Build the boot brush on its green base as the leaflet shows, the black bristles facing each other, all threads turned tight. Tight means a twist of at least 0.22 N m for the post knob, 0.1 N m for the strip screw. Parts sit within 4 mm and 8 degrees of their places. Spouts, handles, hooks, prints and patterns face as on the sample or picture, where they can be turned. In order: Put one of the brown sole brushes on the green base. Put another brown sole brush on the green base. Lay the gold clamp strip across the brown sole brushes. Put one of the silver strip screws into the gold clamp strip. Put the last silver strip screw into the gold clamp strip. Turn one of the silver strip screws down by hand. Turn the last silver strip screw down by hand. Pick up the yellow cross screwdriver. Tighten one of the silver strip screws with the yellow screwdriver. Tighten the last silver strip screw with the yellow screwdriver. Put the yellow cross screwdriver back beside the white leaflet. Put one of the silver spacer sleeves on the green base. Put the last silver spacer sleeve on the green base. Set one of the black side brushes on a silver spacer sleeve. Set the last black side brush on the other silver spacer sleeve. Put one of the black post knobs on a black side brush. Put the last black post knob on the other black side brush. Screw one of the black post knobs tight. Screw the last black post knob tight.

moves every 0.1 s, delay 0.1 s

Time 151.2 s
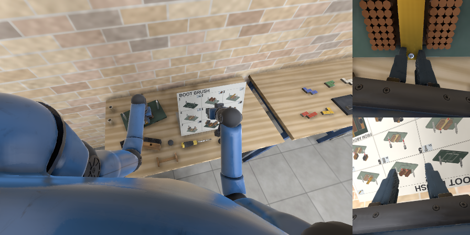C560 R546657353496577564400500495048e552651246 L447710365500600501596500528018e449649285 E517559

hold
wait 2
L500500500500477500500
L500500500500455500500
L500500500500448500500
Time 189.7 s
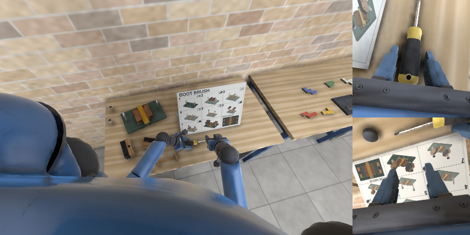C560 R547684326496577564400500494048e554650209 L518715328565574516524500403050e445651250 E517559

hold
hold
hold
L497492499
L494484499500500500506
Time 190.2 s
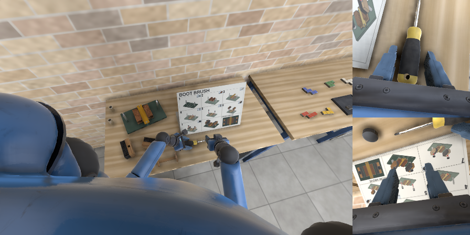C560 R547684326496577564400500494048e554650209 L518715328565574516524500403050e444651249 E517559

L493480498
L492481498501501501500
L486483500503502506500
L479485503506504510500
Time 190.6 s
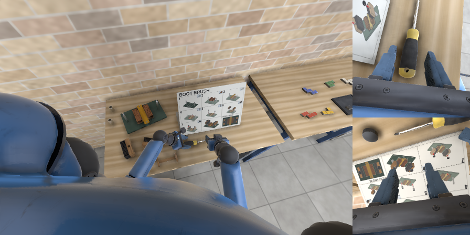C560 R547684326496577564400500494048e554650210 L514706327564575516523502403056e443651246 E517559

L467486507509507513500
L455488510511509516500
L448489512511510518500
L445491513510511518500
